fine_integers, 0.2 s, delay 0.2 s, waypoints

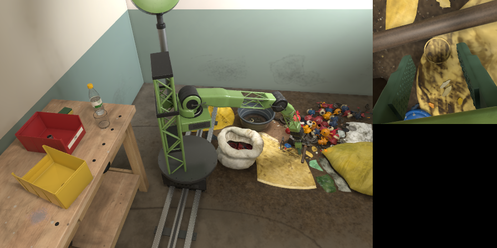R 1033 35 36, 26 -17 -95, -55 -84 0, 54. Base. Camera -79 -1438 1948, 5 73 -68, 99 -14 -8
103256,3535,3612,28912,-8583,4575,5385,0,0,0

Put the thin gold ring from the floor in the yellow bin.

103312,3626,3599,28880,-8604,4584,5385,2,1,7
